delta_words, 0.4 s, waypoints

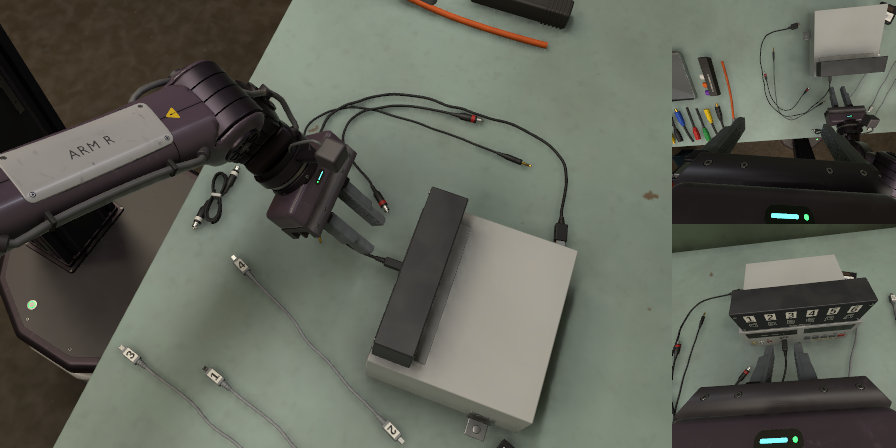R 41 748 333, 66 70 -26, -37 0 -93, 28. L 117 485 506, 0 100 0, -51 0 -86, 110. Camera 849, 1 91 42, 100 -1 0

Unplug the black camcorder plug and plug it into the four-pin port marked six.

R right 28 down 69 near 12 tipaway 0 L right 0 tipaway 0
